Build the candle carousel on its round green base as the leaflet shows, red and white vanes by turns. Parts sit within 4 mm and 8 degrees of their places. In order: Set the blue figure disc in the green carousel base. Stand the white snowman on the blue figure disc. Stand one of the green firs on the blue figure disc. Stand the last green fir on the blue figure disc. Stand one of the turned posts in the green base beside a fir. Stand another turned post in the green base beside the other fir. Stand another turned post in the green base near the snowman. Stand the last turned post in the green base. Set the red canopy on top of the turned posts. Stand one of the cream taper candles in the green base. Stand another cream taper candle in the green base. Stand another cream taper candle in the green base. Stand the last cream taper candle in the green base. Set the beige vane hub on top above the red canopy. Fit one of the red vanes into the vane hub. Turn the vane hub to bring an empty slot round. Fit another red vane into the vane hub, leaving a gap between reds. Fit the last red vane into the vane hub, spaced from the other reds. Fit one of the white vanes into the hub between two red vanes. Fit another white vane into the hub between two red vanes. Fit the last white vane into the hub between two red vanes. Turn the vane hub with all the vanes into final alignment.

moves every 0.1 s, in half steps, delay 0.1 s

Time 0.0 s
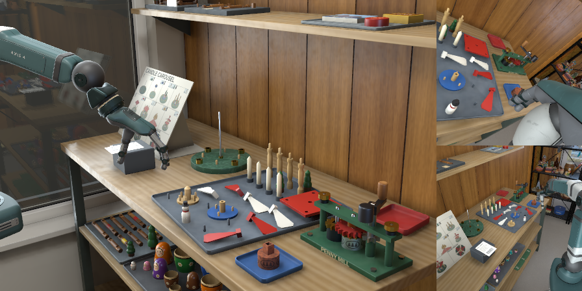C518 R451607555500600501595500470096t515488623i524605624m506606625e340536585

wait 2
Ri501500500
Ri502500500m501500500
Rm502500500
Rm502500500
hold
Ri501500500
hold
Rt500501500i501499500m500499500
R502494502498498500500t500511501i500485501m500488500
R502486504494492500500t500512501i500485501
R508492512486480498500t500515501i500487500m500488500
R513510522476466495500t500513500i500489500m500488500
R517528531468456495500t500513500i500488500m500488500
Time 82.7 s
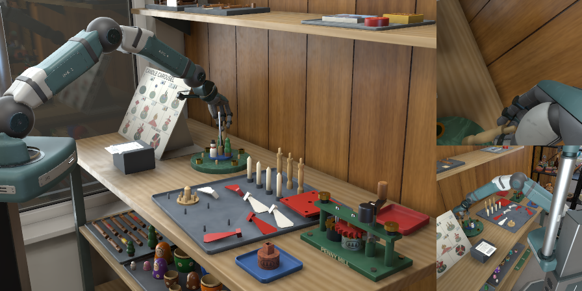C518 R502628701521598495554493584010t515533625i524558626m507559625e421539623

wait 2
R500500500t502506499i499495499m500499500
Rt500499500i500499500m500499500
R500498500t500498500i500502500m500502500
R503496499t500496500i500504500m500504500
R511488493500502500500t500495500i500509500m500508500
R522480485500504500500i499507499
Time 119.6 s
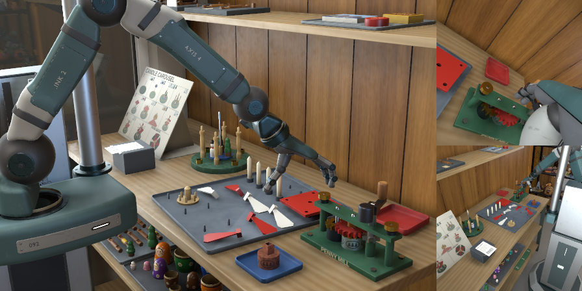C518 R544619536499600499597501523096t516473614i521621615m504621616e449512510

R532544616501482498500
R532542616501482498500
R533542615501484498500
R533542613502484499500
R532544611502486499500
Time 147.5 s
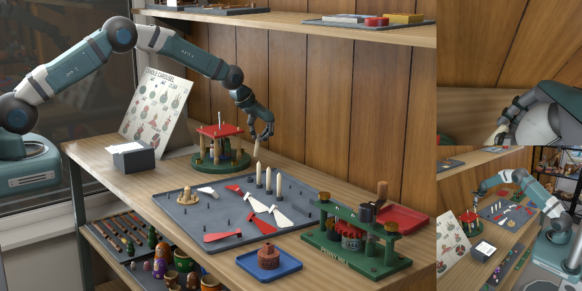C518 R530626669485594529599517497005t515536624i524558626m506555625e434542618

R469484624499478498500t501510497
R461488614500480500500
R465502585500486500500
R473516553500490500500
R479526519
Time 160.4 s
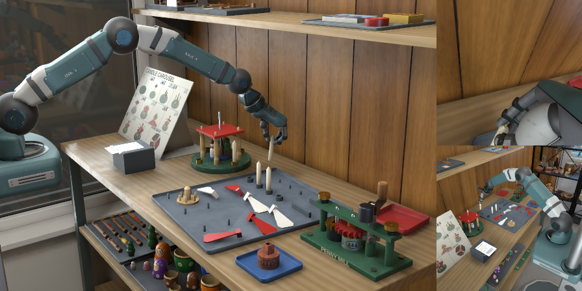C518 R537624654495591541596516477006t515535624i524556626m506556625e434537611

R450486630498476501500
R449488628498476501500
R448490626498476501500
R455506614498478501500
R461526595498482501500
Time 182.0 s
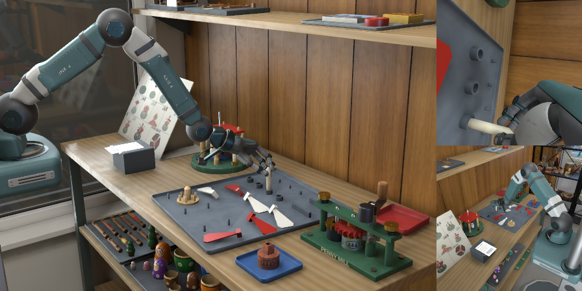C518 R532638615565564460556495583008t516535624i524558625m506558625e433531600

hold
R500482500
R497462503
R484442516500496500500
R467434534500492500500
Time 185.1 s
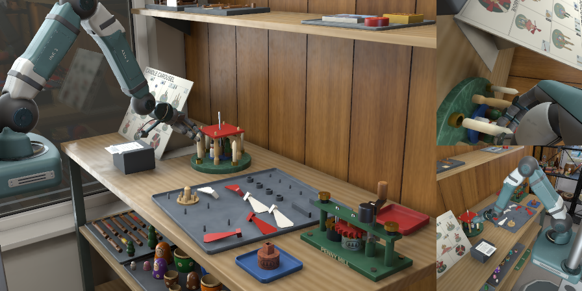C518 R479630674574567495510496599008t515535624i524557625m506558625e407516620

R494508496
R497506499
R503506501
R505504503
R508508504
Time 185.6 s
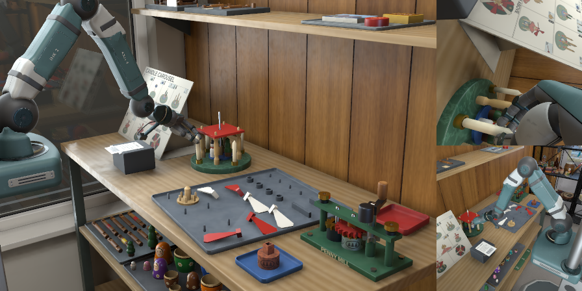C518 R479631674574567495510496599008t515535624i524557625m506558625e408517620

R505510503
R503508501
hold
hold
R500510500t501515495i498493497m500493496
R500516500t502516494m500492496
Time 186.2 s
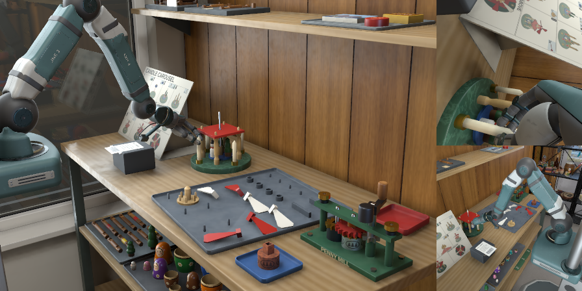C518 R479632674574567495510496599008t514535624i524557625m506558625e409518621

R499520498
R499520498
R499518498
hold
hold
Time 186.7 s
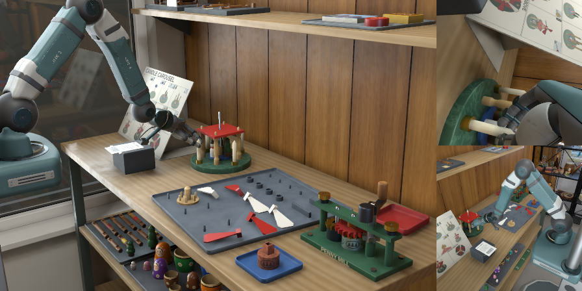C518 R479635674574567495510496599007t513535624i523556624m507558625e410519623

R499504498t503512496i499495498m499494497
R499500498t501504499i500498499m500498499
R500498500t500499500i500501500m500501500
R497494499t500497500i500503500m500503500
R492484496t500497500i500503500m500503500
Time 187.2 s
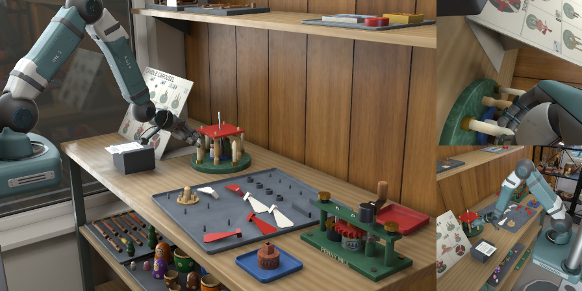C518 R479635674574567495510496599011t513533624i524558625m507560625e410519622

R487470492
R481456487
R480450483501502502500t501496500i500505500m500505500
R488460470502508506500t501495500i500506500
R497478451506514511500i500506501
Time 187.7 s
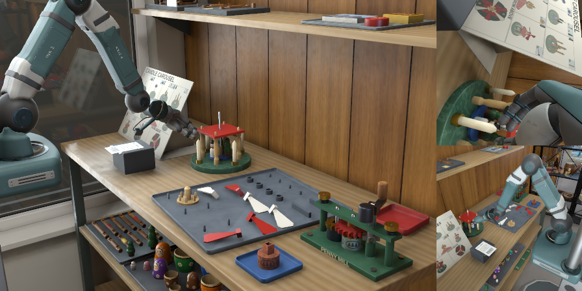C518 R475625670573568494512496599020t514529624i524564625m507565625e402511615

R502498423508526518500t501498500m500502500
R503510398512536525500
R502516384513542527500
R503516379513546527500
R504518377515548527500
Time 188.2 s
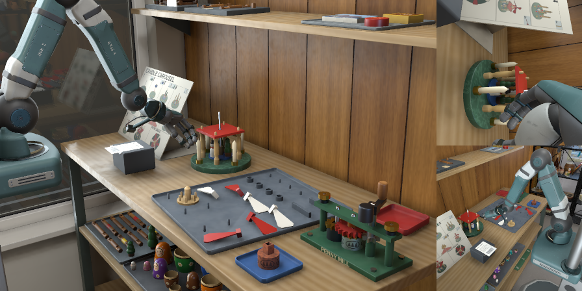C518 R474627645553583482543491590025t515527624i524567626m507567625e400507605

R506518376517550526500
R505520374516552524500
R505520374516554524500
R506522382515552520500
R505526398514546517500
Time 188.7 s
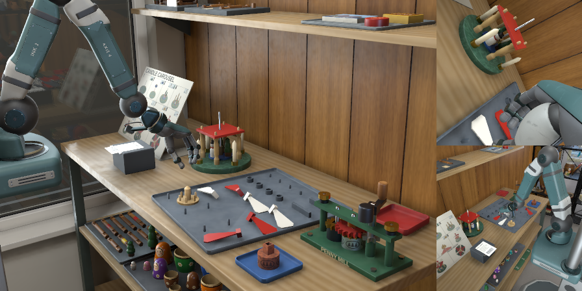C518 R473633614524595479580493559025t515527624i524567626m507567625e401505595

R503530432508530510500
R503530463503514503500
R503520484500504500500
hold
hold
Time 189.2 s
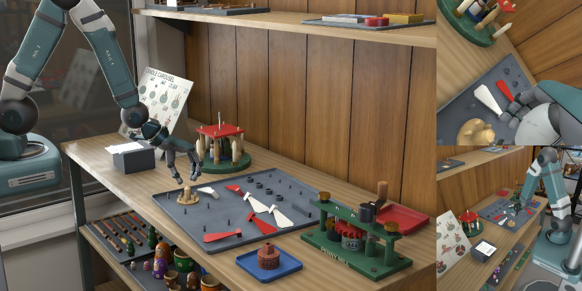C518 R474639605517596480588495547025t515527624i524567626m507567625e407508593

hold
R500514500
R497528499
R497536499
R500534500
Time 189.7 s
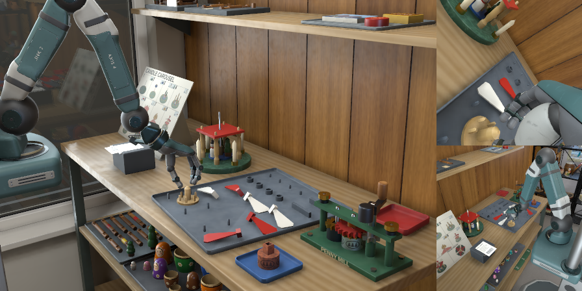C518 R473643605517596479588495547025t515527624i524567626m507567625e411510594

R500522500
R500508500
hold
Rt500504501i500495500m500495500
hold
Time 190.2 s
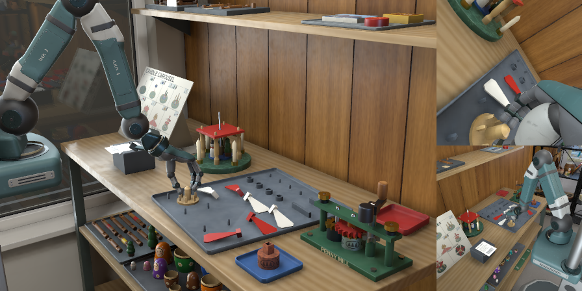C518 R473646605517596479588495547024t515527624i524566626m507566625e414512594

Rt500504500i500494500m500495500
Rt500506500i500494500m500495500
Ri500494500m500495500
Rt500502500i500494500m500495500
Rt501503499i500498499m500499499
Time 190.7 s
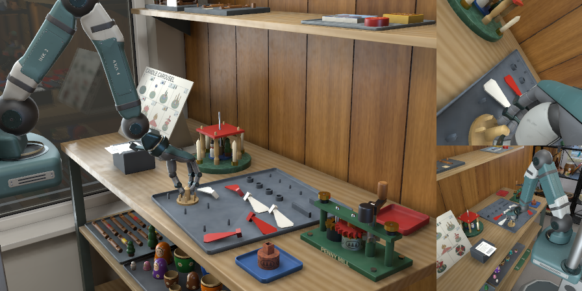C518 R473646605517596479588494547012t514532625i524559626m507559626e414512594

Rt501508497i499497498m499498498
Rt502513496i499496498m499497498
hold
Ri499494498m500496498
Ri498493498
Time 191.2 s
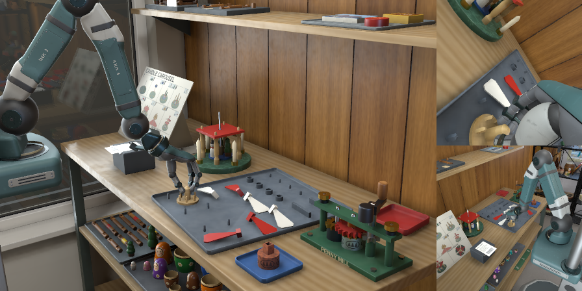C518 R473646605517596479588495547011t515534624i524559626m506559625e414512594

hold
hold
R500484500
R501464504
R508436525500494500500
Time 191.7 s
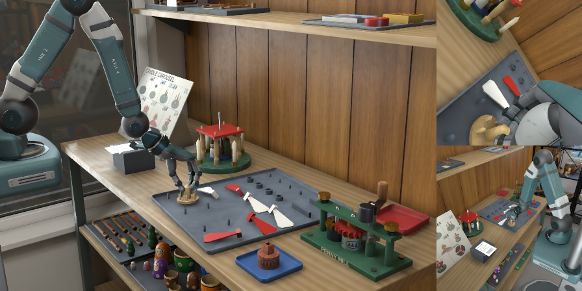C518 R473643605517596480588494547011t515534624i524559626m506559625e410510594

R516420549500488500500
R525420576501484502500
R528432594501482502500
R532440605503480501500
R532444612503480501500
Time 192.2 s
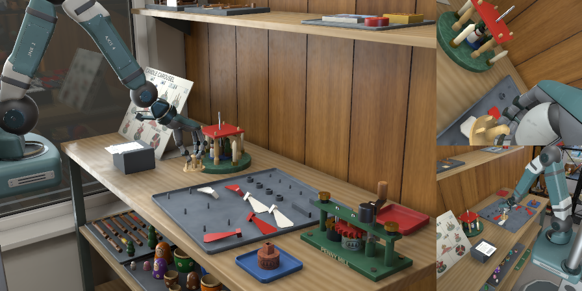C518 R480624625519597482580495559011t515534624i524559626m506559625e398504596

R532444612502480499500
R532446612502482499500
R532446612503484501500
R532446612501484502500
R532446612500484500500
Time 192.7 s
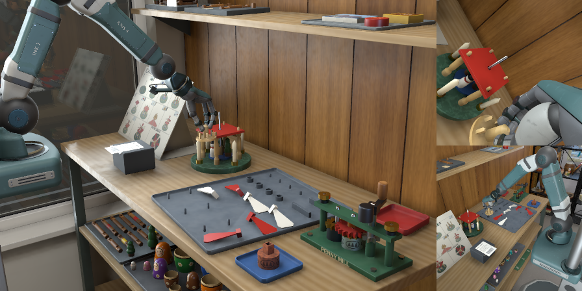C518 R489610653520597486570495571010t515534624i524559626m506559625e399506603

R530446612502486499500
R531446610502488499500
R530448606502488499500
R526462593502490499500
R520480574502494499500
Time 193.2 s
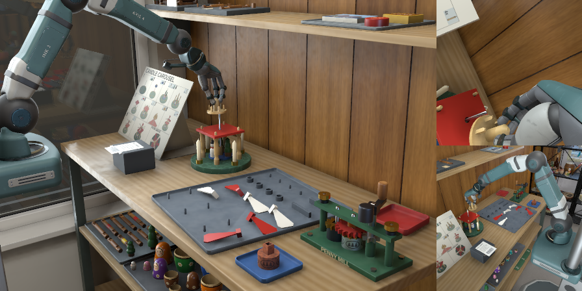C518 R497597680521597489561495579010t515534624i524559626m506559625e405512613

R512504542502496499500
R504520518
R499518503
hold
hold
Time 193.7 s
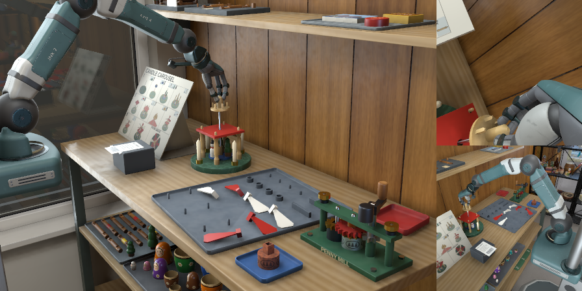C518 R499599685522597490560495580010t515534624i524559626m506559625e408515616

R500500500
hold
R500500500503506503500
R499500498506510504500t501510497i499492497m500497499
hold
R499500498503502501500
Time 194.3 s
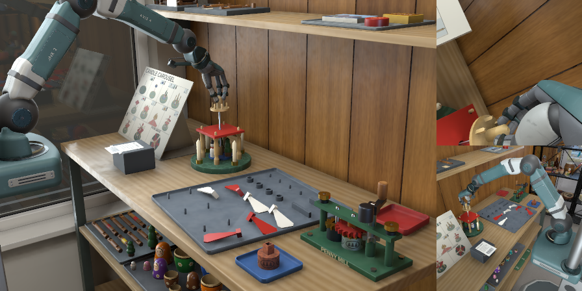C518 R498599685519598492563494577010t514534624i524559626m506559625e408514616

R500500500
hold
hold
R500502500499496496500
R499504498498492492500
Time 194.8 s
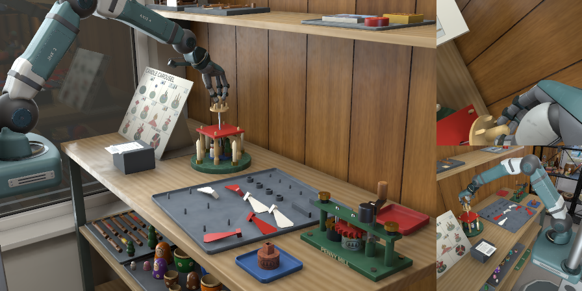C518 R498599685520598492563493577010t514534624i524558625m506559625e408514616

R499506498
R500506500
R500506500
R500506500
R500508500
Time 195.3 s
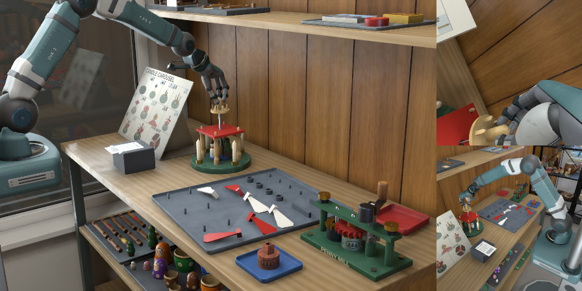C518 R499601685523597492561492579010t514534624i524558625m506559625e408514616

R500512500
R500510500
hold
hold
hold
R500512500
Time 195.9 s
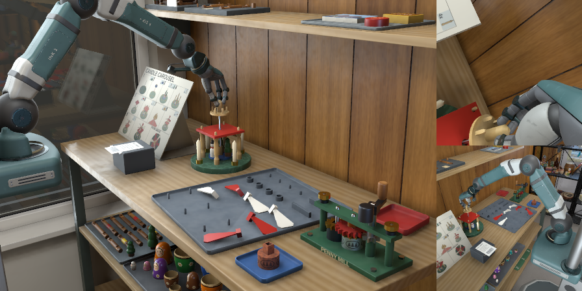C518 R498603685523597492561493579010t514534624i524558625m506559625e408515617

R500524500
R500530500
R500526500
R502514499t503510497
hold
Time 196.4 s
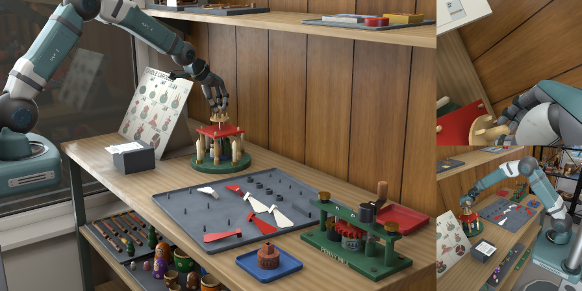C518 R498608685523597492561492579010t514533624i524558625m506559625e410517618

hold
R502502499503504503500
R502500499507512508500
R503500497513520513500
R503500497516526516500t503509498i498494498m500498500
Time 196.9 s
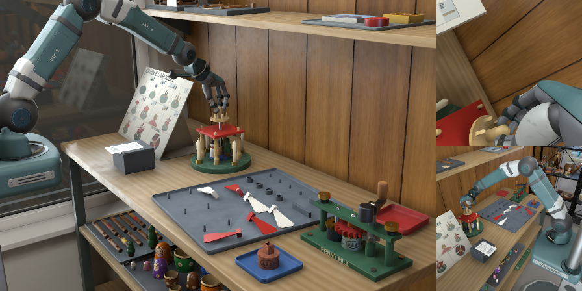C518 R499608685517598495567492574010t514533624i524558625m506559625e410517618

R503500497513524515500t503508498i498495498
R504500499510518511500t503507498m500499500
hold
hold
hold
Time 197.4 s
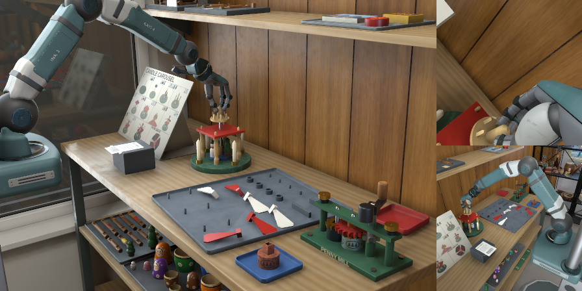C518 R499608685509600500577493564011t515533624i523559625m506559625e411517617

Rt501504499i500497499
Rt499500500i501500500m500500501
Rt500498500i500502500m500502500
Rt500496500i500504500m500505500
Rt500495500i500507500m500507499
Rt500495500i500506500m500506500
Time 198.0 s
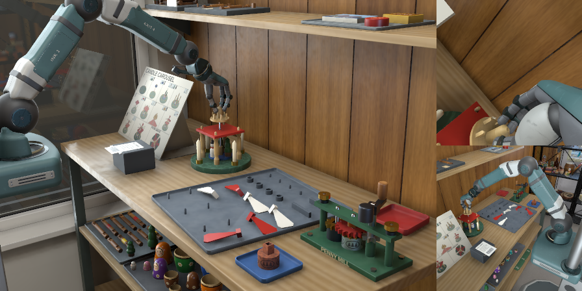C518 R499608685509600500577493564017t515530624i524561625m506562625e411517617

Rt500498500
hold
hold
hold
R500492500
R500482500
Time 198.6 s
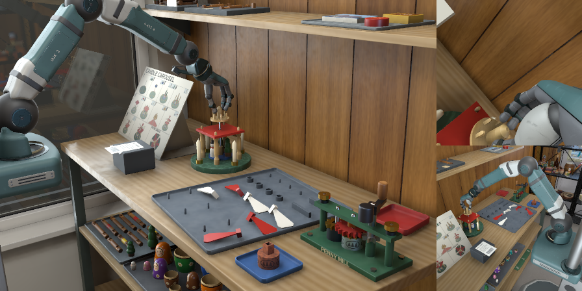C518 R499608685509600500577493564025t515527624i524567625m506566625e411517617

R498474501
R498474501
R500478500
hold
hold
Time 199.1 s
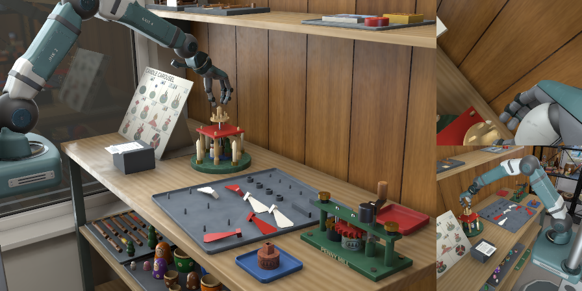C518 R499602685509600501577493564025t515527624i524567625m506566625e409515616

R500500500
hold
Ri500502501m500499500
Rt500491502i499511503m499492494
Rt500477502i497525502m499479476
Rt500468500i494530499m500478460
Rt501471498i495528496m501486459
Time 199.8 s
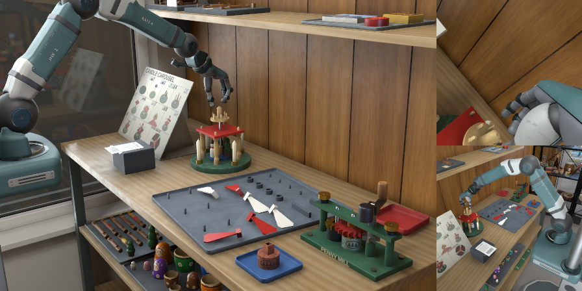C518 R499602685509600501577493564046t515507627i521589628m505546602e409515616

Rt501481497i494516496m501497477
Rt500490497m500499490
Rm500500495
Rm500501496
R503494495502502499500t500501500i500499500m500501497
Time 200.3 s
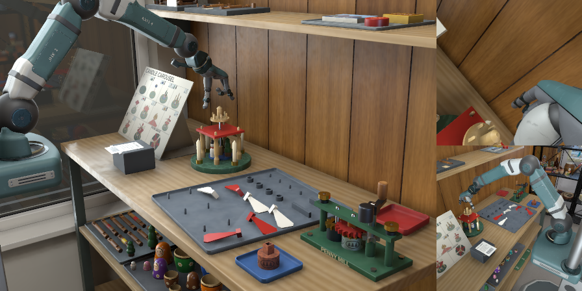C518 R499602685509600501577493564072t515487623i515605624m506543575e409515616

R505484488503506501500t500501501
R514482466504514505500t500516502i500489502
R531494433508528510500i500483501
R542510404513540515500
R548520388516548516500i500489500
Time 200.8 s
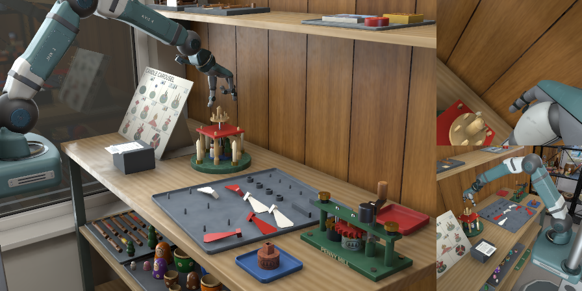C518 R504601673503600506588495548049t515502626i515589625m506543574e410514611

R547524380516550516500i500488500
R546524376516552516500t500500498i500487500
R543526373516552516500t500506499i500488500
R538526370517552513500t500509500i500488500
R529526371517552513500t500510500i500490500
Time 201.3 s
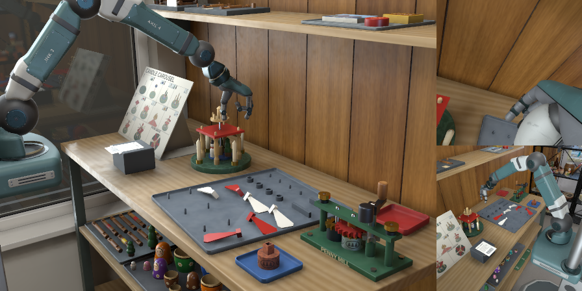C518 R514607643495598522600504503034t515509625i515572626m506543574e414514602

R524524368517554513500t500510500i500495500
R520526367516554512500t500510500i500496500
R513528365518554511500t500511500
R507526367518554509500t500511500
R500526365518554509500t500503499i500495499
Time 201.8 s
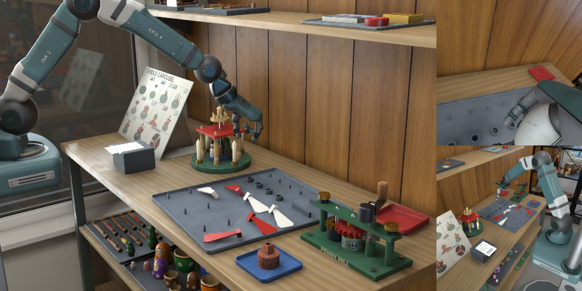C518 R519614610500592539589518458015t515524625i516565626m506543574e417514591

R495526367518554509500t500504500i499500500
R488526367517556507500t500503500
R483526369519556506500t500503500
R476526369519556506500
R471528371518556505500
